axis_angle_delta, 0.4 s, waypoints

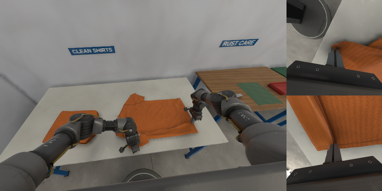R 495 -472 33, -24 0 -97, 97 -3 -24, 2. L 350 35 14, 1 0 -100, 95 31 1, 3. Base. Head -6 48. Camera 128 -8 827, 67 -7 -74, -10 -99 0

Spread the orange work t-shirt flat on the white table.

right position: 0.0 0.0 0.0; rotation: -0.10 0.91 0.39 0.1; gripper: 0.0
left position: -0.6 0.0 1.5; rotation: -0.15 0.99 0.01 0.3; gripper: 0.2
base: 0.0 0.0 0.0
head: 0.0 -0.1
